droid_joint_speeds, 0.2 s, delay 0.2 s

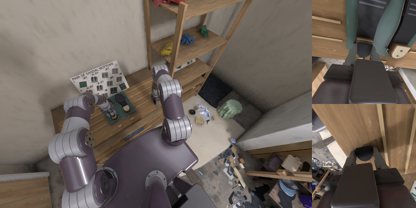R joints 22 65 29 69 2 17 -105, 445 -336 26, 0 0 -100, 99 -16 0, 53. L joints -16 61 27 59 0 34 16, 521 68 92, -1 0 -100, 0 -100 0, 41. Torso joints 849. Base. Camera -1 -25 910, 41 -29 -86, -56 -83 1

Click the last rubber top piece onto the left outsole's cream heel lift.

[0.00, 0.03, -0.01, -0.02, -0.02, 0.01, 0.03, 0.94, -0.01, 0.14, -0.03, -0.09, 0.00, -0.02, 0.01, 0.68, 0.000, 0.000, 0.000, 0.00]
